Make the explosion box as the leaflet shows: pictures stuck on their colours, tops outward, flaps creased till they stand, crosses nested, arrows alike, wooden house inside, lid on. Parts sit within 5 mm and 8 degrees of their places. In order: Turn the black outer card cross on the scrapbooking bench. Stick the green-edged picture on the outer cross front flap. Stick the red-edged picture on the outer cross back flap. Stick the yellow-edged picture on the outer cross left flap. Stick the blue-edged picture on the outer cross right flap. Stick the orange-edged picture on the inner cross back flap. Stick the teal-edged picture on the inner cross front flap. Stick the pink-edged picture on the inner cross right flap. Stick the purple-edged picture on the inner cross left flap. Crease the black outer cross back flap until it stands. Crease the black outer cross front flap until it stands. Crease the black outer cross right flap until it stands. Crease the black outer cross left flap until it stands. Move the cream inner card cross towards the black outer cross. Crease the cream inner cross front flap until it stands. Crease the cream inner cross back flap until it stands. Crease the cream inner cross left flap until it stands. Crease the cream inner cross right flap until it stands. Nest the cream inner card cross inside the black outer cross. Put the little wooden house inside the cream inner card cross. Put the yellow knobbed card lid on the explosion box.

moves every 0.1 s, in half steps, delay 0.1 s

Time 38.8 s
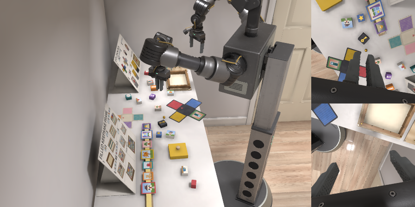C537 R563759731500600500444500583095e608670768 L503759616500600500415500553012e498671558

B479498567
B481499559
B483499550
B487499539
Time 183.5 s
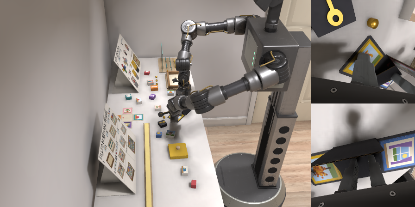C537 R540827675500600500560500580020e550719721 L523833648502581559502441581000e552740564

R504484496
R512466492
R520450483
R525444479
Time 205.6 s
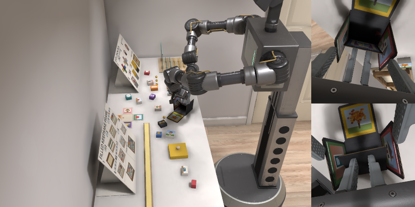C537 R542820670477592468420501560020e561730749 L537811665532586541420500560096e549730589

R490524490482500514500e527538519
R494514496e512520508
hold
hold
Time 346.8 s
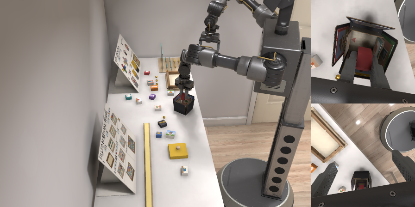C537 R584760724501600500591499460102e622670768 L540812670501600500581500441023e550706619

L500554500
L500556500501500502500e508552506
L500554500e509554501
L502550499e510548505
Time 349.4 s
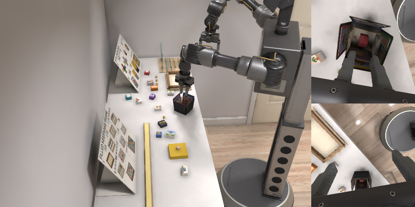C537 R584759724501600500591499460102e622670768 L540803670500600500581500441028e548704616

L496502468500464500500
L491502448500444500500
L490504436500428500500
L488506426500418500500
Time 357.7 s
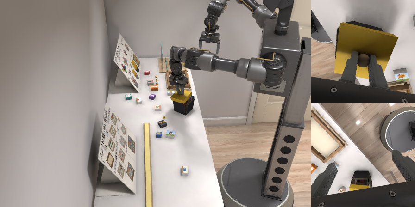C537 R584760725501600500591499460102e622670768 L535803669517598502420513559020e548711615

L502508499
L513500500
L526498502
L531500505
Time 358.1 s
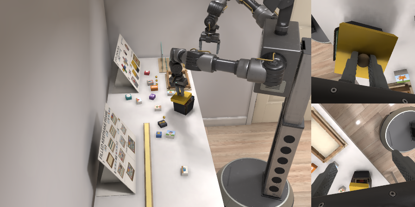C537 R584759724501600500591499460102e622670768 L535805669517599502420512559020e548713616

L528500503
L520496502499500509500
L513492500497500518500
L514492504495500525500e502480508
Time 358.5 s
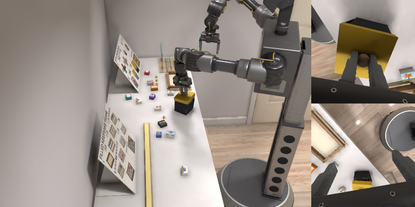C537 R584760724501600500591499460102e622670768 L541805670513599502420509559020e547713614

L520494508496500527500e507482515
L524496509495500525500e511488520
L523500507495500518500e511496522
L518506505496500520500e514498523
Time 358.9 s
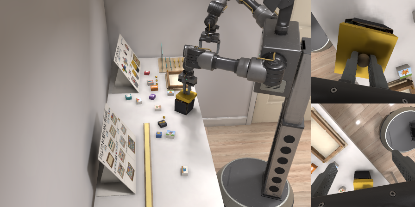C537 R584759725501600500591499460102e622670768 L545804671495600499419497559020e548709616

L511510501497500524500
L504506501497500518500
L500502500
L485500494
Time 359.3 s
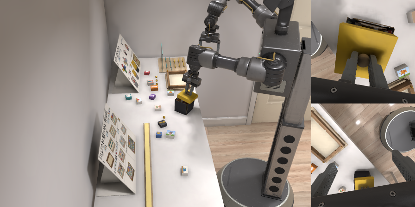C537 R584759724501600500591499460102e622670768 L547805672482598497420488559020e551709621

L473500490
L465500488
L467500490
L481500494
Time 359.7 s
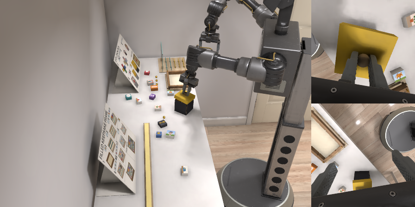C537 R584760724501600500591499460102e622670768 L542805670482598496420488559020e550709619

L495502497
L498506501501500491500
L496510499502500480500
L494512500505500475500
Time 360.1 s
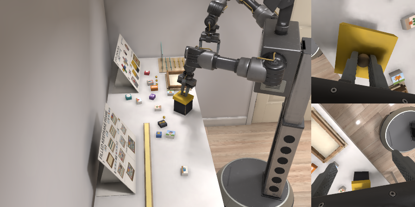C537 R584759725501600500591499460102e622670768 L540806669486599497420491559020e549710618

L493512498505500477500
L499508498504500486500
L507504502
L509500501
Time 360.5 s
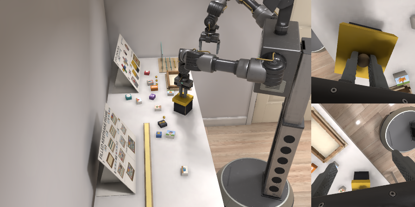C537 R584760724501600500591499460102e622670768 L539808669500600500419500559020e548713615

hold
hold
L497500499499500498500
hold
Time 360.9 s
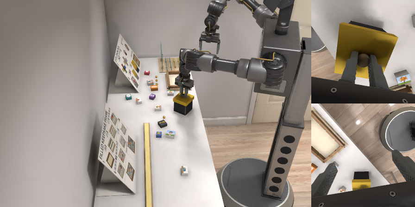C537 R584759725501600500591499460102e622670768 L540808669499600500419500559020e548713615

hold
hold
hold
L500506500
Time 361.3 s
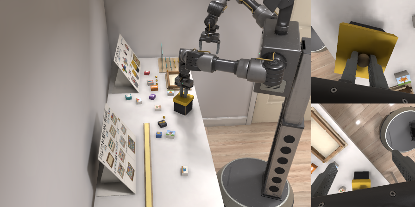C537 R584759724501600500591499460102e622670768 L540808669500600499419501559020e548713615

L500514500
L500518500
L502516499
L502510499
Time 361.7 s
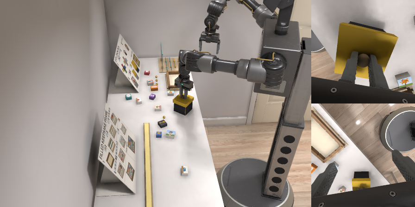C537 R584760724501600500591499460102e622670768 L540811669500600499419501559020e548714616

hold
L502506499500500500500
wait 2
L500502500
L500500500
hold
L500500500500500500520
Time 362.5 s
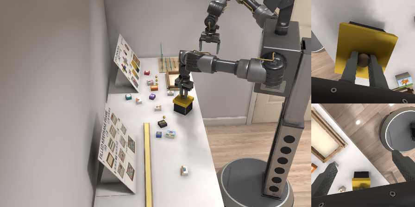C537 R584760724501600500591499460102e622670768 L540811669500600499419500559020e549715616

hold
hold
hold
hold
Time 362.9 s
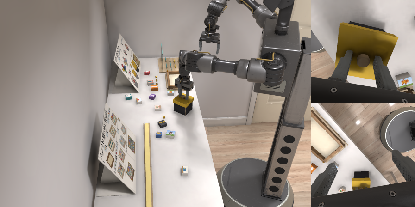C537 R584759724501600500591499460102e622670768 L540811670500600499419500559040e549715616

hold
L502496499500500500520
L501484497
L497466499
L484444501
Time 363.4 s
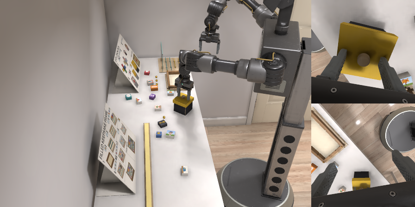C537 R584759724501600500591499460102e622670768 L540810669500600499419500559060e548714616

L466428505
L437428508
L415438511
L411450510
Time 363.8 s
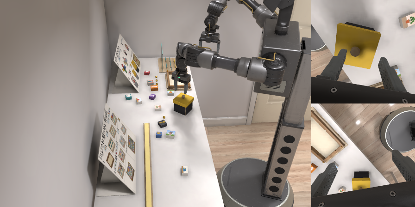C537 R584759724501600500591499460102e622670768 L533797670500600500419500559060e548706616

L422460511
L442472509
L462480506e524496536
L482490502e512494517
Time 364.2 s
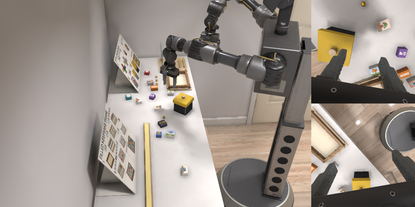C537 R584760725501600500591499460102e622670768 L517788672500600499419501559060e554703626

Le504498505
hold
hold
hold
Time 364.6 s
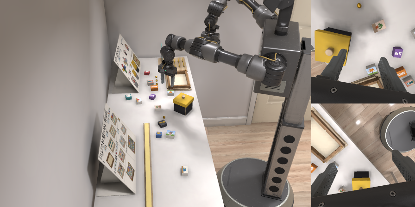C537 R584759724501600500591499460102e622670768 L514787672500600499419500559060e556703628

hold
hold
hold
hold
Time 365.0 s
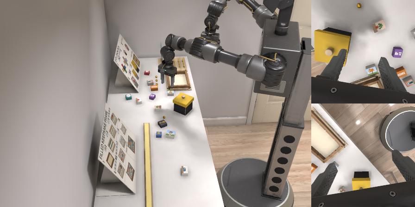C537 R584759725501600500591499460102e622670768 L514787673500600499419500559060e556703628

hold
hold
hold
hold
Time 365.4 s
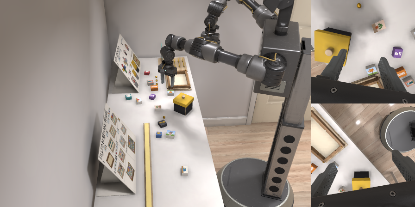C537 R584759724501600500591499460102e622670768 L514787672500600499419500559060e556703628

done
